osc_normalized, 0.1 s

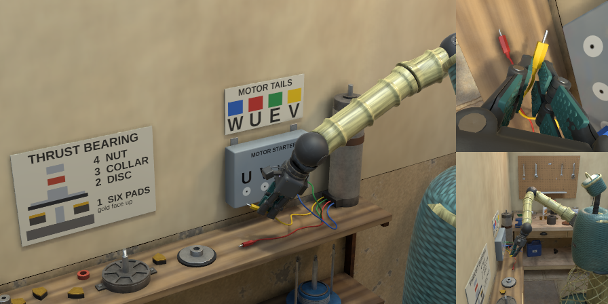R 700 -37 98, 50 16 -85, 67 -69 26, 11. Camera -548 1231 1014, 68 -62 -39, -67 -74 0

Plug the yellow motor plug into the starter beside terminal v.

[-0.024, -0.036, 0.031, 0.042, 0.067, -0.162, 1.00]
